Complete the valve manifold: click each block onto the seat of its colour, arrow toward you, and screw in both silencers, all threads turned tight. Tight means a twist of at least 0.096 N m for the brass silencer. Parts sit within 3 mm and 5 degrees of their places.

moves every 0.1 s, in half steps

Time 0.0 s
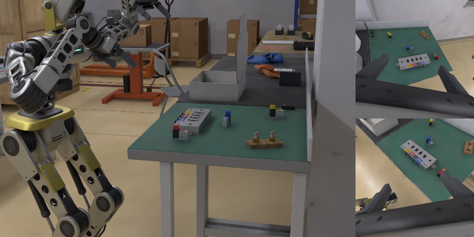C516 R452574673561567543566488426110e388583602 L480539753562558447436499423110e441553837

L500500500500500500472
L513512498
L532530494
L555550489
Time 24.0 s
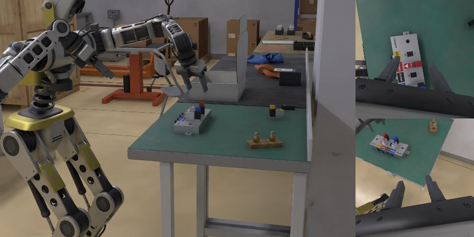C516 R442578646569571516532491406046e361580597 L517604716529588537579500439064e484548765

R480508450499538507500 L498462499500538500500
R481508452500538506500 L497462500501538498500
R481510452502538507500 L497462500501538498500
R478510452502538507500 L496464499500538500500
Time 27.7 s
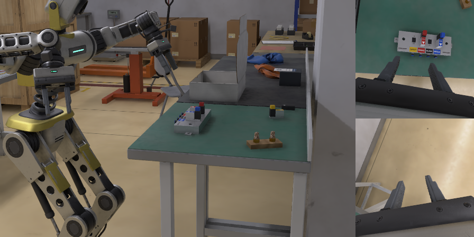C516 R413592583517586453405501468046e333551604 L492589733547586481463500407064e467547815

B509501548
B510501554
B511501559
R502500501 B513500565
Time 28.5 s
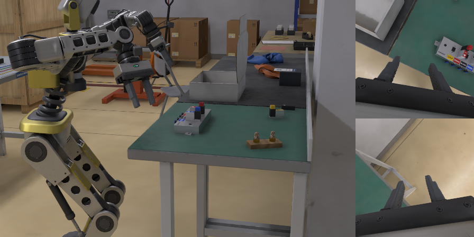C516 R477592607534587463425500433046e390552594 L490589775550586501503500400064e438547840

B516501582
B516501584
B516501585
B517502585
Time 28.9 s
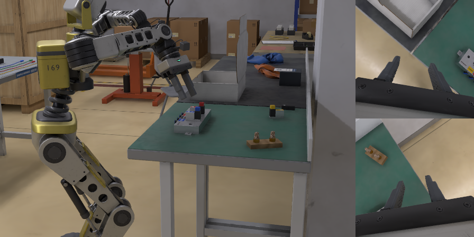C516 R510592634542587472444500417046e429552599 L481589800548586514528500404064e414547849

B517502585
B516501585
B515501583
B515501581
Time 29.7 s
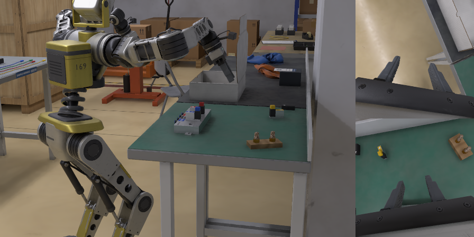C516 R549592702550587494488500401046e494552636 L448589837537586534568500427064e365547850

B512501562
B511500557
B510500551
B509500545
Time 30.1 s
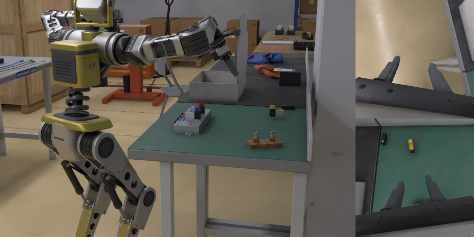C516 R555592730550587503505500400046e512552656 L433589846531586540579500439064e348547845

R498500499 B507501539
B506500532
R500500497 L501500498 B505500525
B503500518
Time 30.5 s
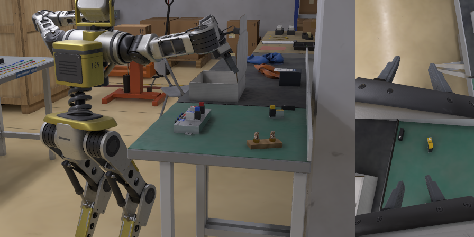C516 R556592745550586507514500401046e521551668 L424589849527586542585500447064e339547840

R500500497 L503500500 B502500511
hold
R501500498
hold
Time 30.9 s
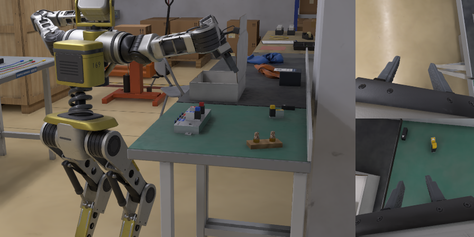C516 R556592746550586508515501401046e522551670 L423589850526586543585500448064e338547840

hold
hold
R524510494
R547520488
R571530485
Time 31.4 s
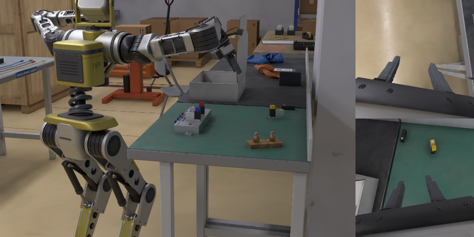C516 R560593745550586508515501401046e521550670 L423589850526586543585500448064e338547840

R585536484
R596538488500504500500
R600538495501508498500
R601540506500518497500
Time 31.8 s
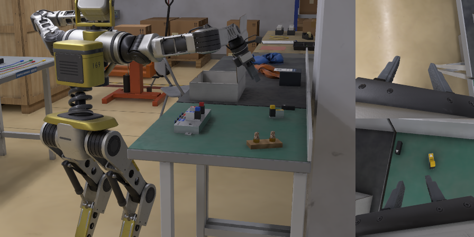C516 R581602742550587507512501401046e524553673 L423589850526586543585500448064e338547840

R600538516500526497500
R592534538500532497500
R582530555500534497500
R570528569500534497500
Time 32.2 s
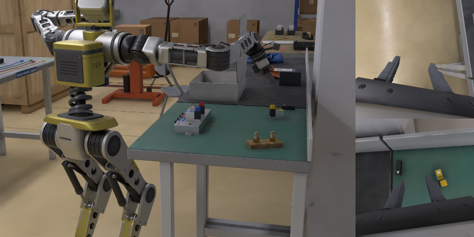C516 R601609749551586496491500400046e535573691 L423589850526586543585500448064e338547839

R560528571498532496500e523556632
R547532562498524496500e510532610
R539536547500516497500
R527538526500508497500
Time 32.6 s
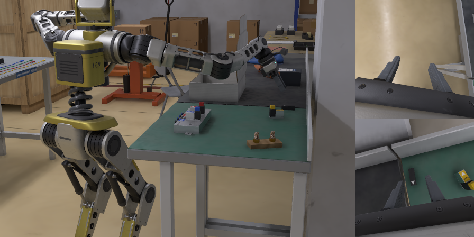C516 R610616760550585486474499403046e538582714 L423589850526586543585500448064e338547840

R518532513500504497500
R509520505501502498500
hold
hold
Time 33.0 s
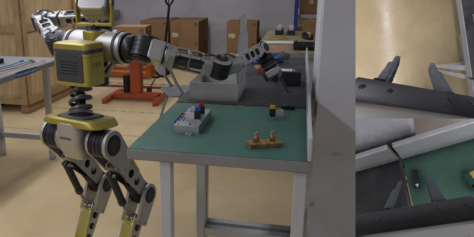C516 R614621762551585485471500404046e538583718 L423589850526586543585500448064e338547840

hold
R504522498
R508544497
R511552496
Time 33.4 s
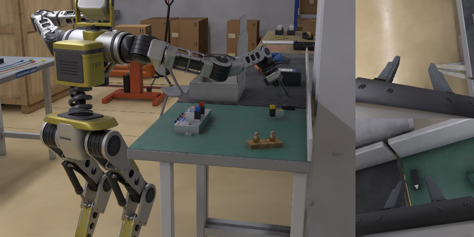C516 R615627762551585485471500404046e537585718 L423589850526586543585500448064e338547840

R511544499
R510536498
R507528498
R504518498
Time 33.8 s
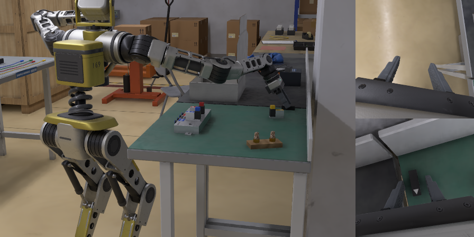C516 R617634761551585485471500404046e537587720 L423589850526586543585500448064e338547840

R503510500
hold
hold
R500500500501500498460
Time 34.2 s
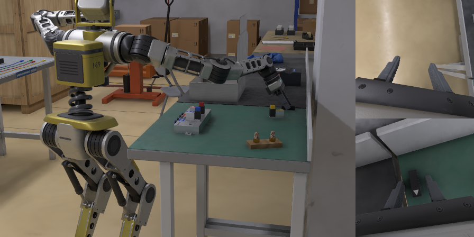C516 R617635761551585485471500404046e536587721 L423589850526586543585500448064e338547840

R500500500501500498460
R500500500500500500460
R500500500500500500483
hold
hold
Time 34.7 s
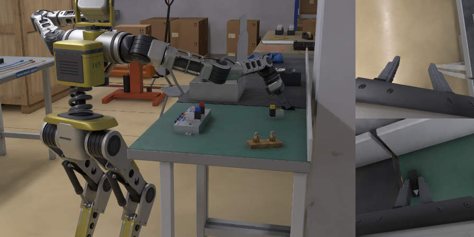C516 R617635761551585485471501404017e536587720 L423589850526586543585500448064e338547840

R500478500
R500452500
R497428497
R492416491
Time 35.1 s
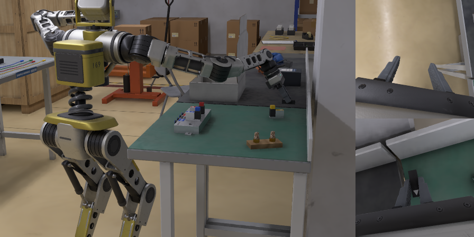C516 R617627761551585485472501404017e537584719 L423589850526586543585500448064e338547840

R478416473
R463428460
R456452453499500502500
R454476452
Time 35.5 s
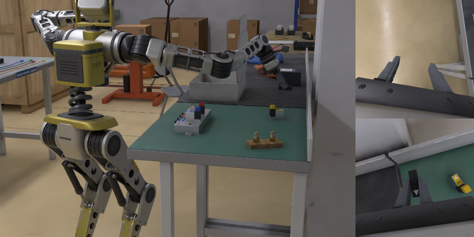C516 R610611754552584485472501404017e538579707 L423589850526586543585500448064e338547840

R459492456
R468498464
R482502481
R494502495
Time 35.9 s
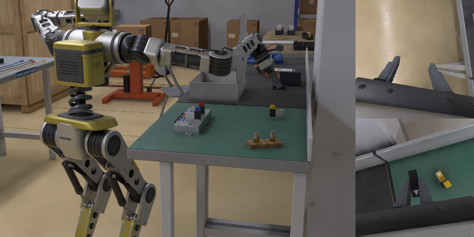C516 R604610747551585485472500404017e536576696 L423589850526586543585500448064e338547840

hold
hold
B499500500
B492500500
B480500500
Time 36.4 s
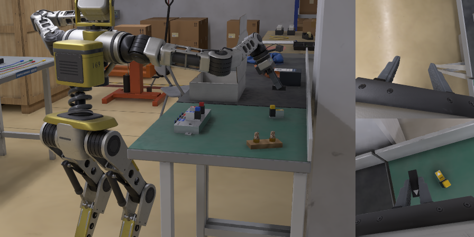C516 R603610747551585485471500404017e535576695 L423589850526587543585500448064e337547839

B465500499
B453500499
B444500499
B439500500
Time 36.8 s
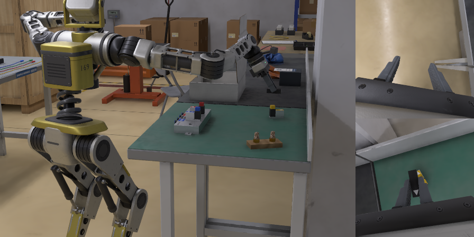C516 R595610733551585485471500404017e526576679 L415589836526587543585500448064e328547823

B438500500
B442500499
B449500499
B459500499
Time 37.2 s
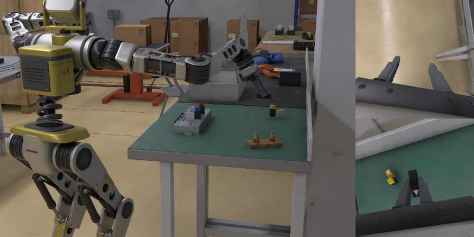C516 R581610710551585485471500404017e513576657 L401589814527586543585500447064e315547802

B472500500
B486500500
hold
hold
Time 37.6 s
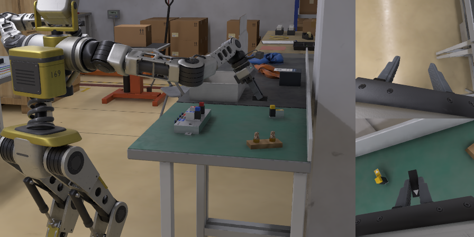C516 R576610701551585485471500404017e508576650 L396589805527586543585500447064e311547795

R500500500
hold
hold
hold
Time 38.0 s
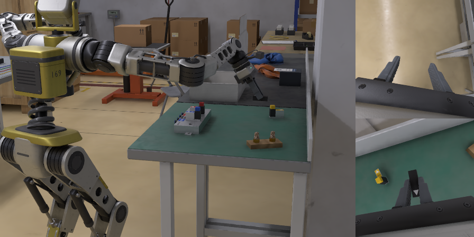C516 R576610701551585485471500404017e509576651 L396589805526586543585500447064e311547795

R486488507
R470476516
R445478529
R426490539
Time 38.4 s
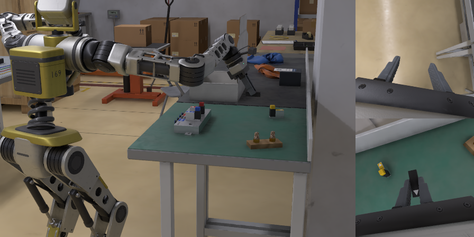C516 R568607706551585485471500404017e509575651 L396589805526586543585500447064e311547795

R412498543500498500500
R406500540
R400500530499498502500
R397500514499498502500
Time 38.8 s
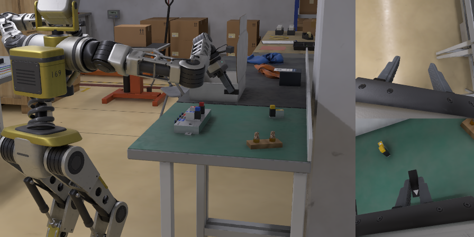C516 R547606714552584485473500404017e509577652 L396589805526587543585500447064e311547795

R398500496500498503500
R399502481500498503500
R403508468499498502500
R407514461500498500500
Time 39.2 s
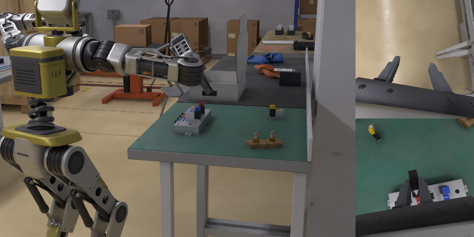C516 R526607709552584487475500403017e508575648 L396589805526587543585500447064e311547795

R420530464
R437548472500498503500
R462558483
R484554491
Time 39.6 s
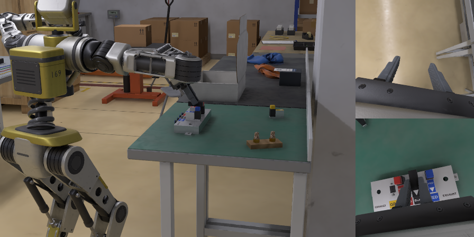C516 R515617704551585487476500403017e506571642 L396589805526586543585500447064e311547795

R494544498
R498532499
R500516500
hold
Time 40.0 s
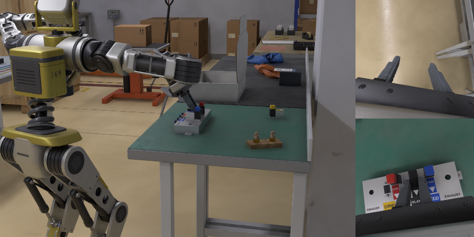C516 R514623704551585487476500403017e505572642 L396589805526586543585500447064e311547795

hold
R500500500
hold
hold
R502500501
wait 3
R500506506
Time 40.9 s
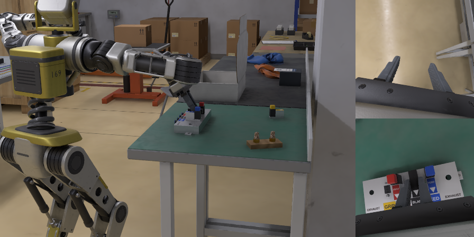C516 R515623704551585487476500403017e506573642 L396589805526586543585500447064e311547795

R501512508498500499500
R500514506
R500512500
R500512500
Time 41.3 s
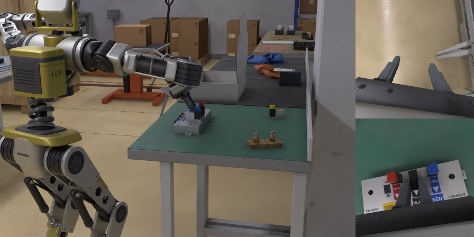C516 R515625705552585487476500403017e506575643 L396589805526586543585500447064e311547795

R500512500
R500514500
R500514500
R500516500
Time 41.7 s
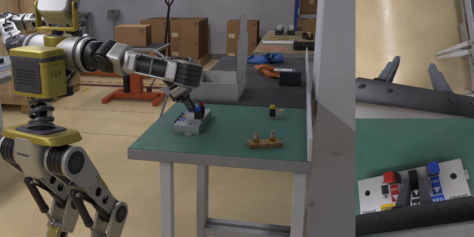C516 R515628705552584487476500403017e506576643 L396589805527586543585500447064e311547795

R500522500
R500528500500500503500
R500530500
R500532500
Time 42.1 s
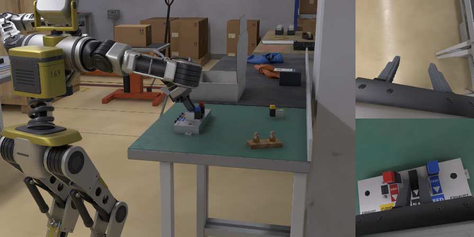C516 R515628705553584487475500403017e506576644 L395589805527586543585500447064e311547795

R500530500
R500522500
R500514500
R500506500
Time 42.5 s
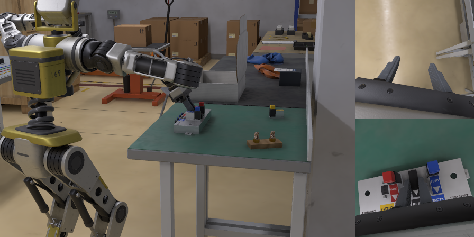C516 R515628705553584487475500403017e506576644 L396589805527586543585500447064e311547795

R500498500
R499496502
hold
hold
hold
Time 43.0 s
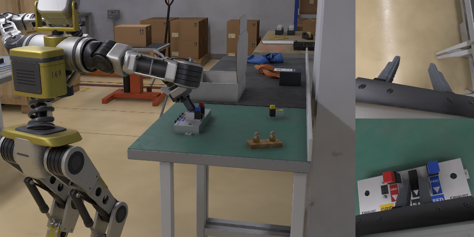C516 R515628705552584487475500403017e506576643 L396589805526586543585500447064e311547795

R500500500500500500500
hold
hold
hold
R500500500500500500510
R500500500500500500506
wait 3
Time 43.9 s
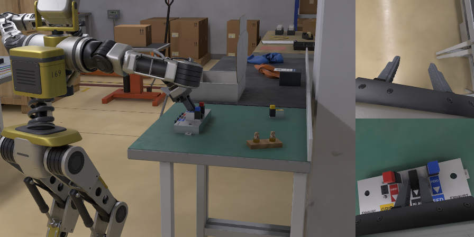C516 R515628705552584487475500403023e506576643 L396589805526586543585500447064e311547795

hold
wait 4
R498500499
R498500499502500501500
hold
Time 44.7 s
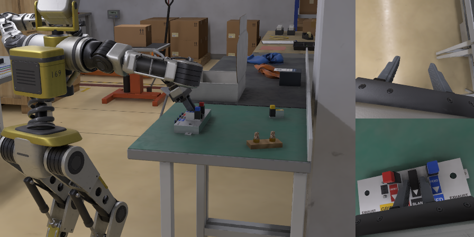C516 R515628705552585487476501403023e506576643 L396589805526586543585500447064e311547795

hold
R500474500
R502444501
R506420502
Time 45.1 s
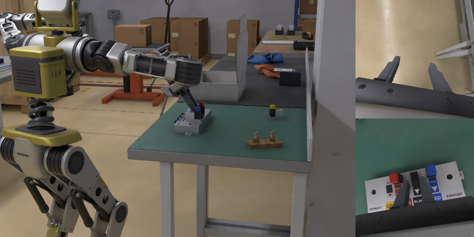C516 R515620705552585487475501403023e506574643 L396589805526586543585500447064e311547795

R517412504499500502523
R545422513499498502500
R572442523498496499500
R591466529500494497500
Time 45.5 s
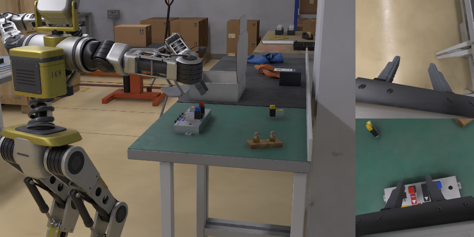C516 R526605709552585488477500403046e507573645 L396589805526586543585500447064e311547795

R600482531501490498500
R604492533501488498500
R604498533500486497500
R604502535500486497500
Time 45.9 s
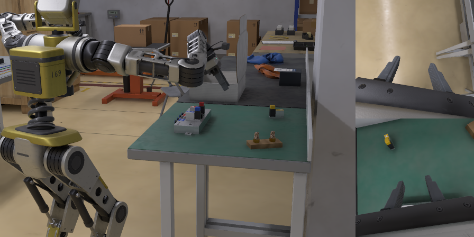C516 R548603715553585493486500401046e508576650 L396589805526586543585500447064e311547795

R604502535500486497500
R604502535501486496500
R603504534501486496500
R604508533500486497500
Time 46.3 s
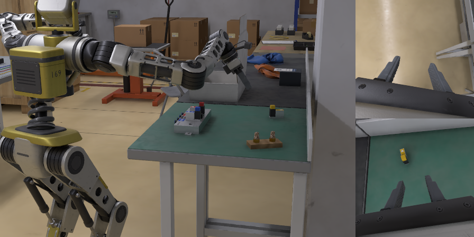C516 R567604721554584497495500400046e510580660 L396589805526586543585500447064e311547795

R603514531500488497500
R596528530501490496500
R585540527501492496500
R566550518500494497500
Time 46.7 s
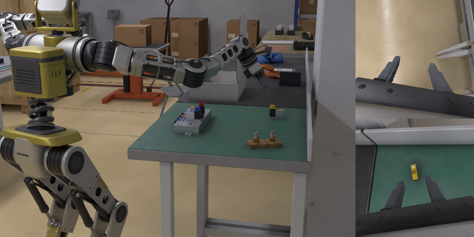C516 R589610727554584502503501400046e511581674 L396589805526586543585500447064e311547795

R545554510
R527550505
R517540502
R507524501
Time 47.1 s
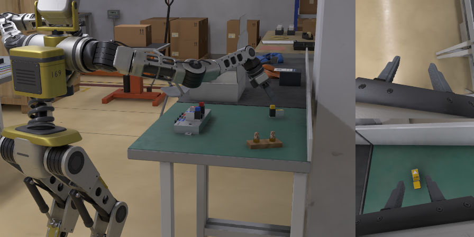C516 R595620728555584502503500400046e510582680 L396589805526586543585500447064e311547795

hold
hold
hold
R508522499500500497500
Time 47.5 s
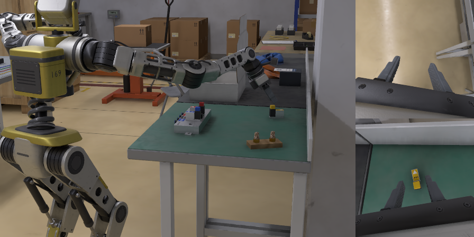C516 R595620728555584502503500400046e510583680 L396589805526586543585500447064e311547795

R514544499
R516552500
R514546499
R511538499
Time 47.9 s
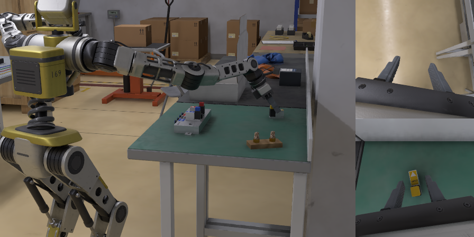C516 R598631728556583502503500400046e509585684 L396589805526586543585500447064e311547795

R508528499
R506518502
R504510501
hold
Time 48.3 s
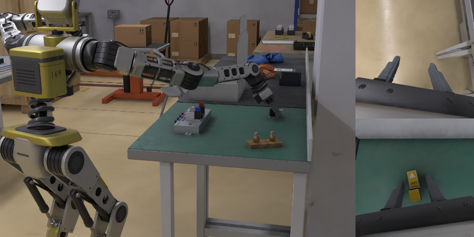C516 R599634728556583502503500400046e508585687 L396589805526586543585500447064e311547795

hold
R499500502500500500460
R500500500500500500460
R500500500500500500471
